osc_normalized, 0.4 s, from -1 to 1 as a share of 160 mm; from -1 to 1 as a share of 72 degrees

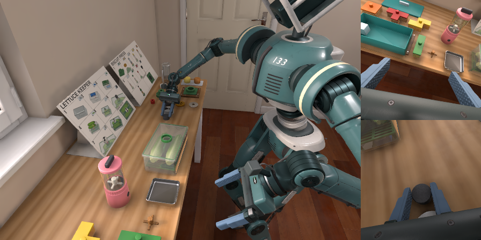R 433 -381 27, 38 62 -69, 85 -53 -1, 35. L 435 377 252, 72 -27 -64, -33 -94 2, 110. Base. Camera 616 717 761, -19 -80 -57, -97 24 -2

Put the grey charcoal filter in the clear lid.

[0.010, 0.037, 0.271, 0.000, 0.000, 0.000, 1.00, 0.000, 0.000, 0.000, 0.000, 0.000, 0.000, -1.00, 0.000, 0.000, 0.000]
